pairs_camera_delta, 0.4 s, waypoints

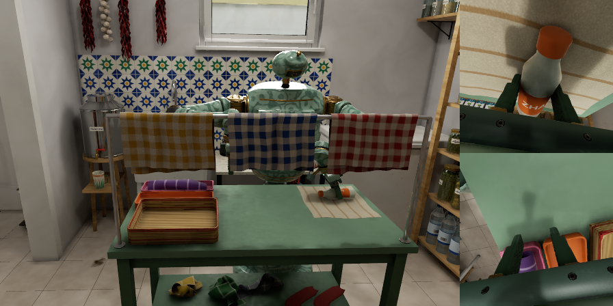R 4 69 1336, -2 95 31, 4 31 -95, 42. L 459 174 1362, 41 86 30, -5 -31 95, 44. Base. Camera 596, 2 -95 -30

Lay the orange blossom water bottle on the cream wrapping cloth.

R: position x=+0 y=+0 z=+0 | L: position x=+0 y=+2 z=+0 grip=-5 | base forward=+0 left=+0 turn_left=+0.0
